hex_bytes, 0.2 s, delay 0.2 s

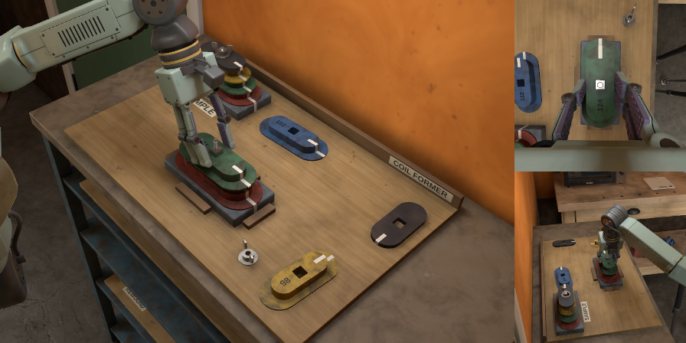R -70 644 726, 28 91 -30, -74 1 -68, 45. Base. Camera 739, 0 69 72, 100 0 0

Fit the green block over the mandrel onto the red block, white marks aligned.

7F880281C800800800B38800800800
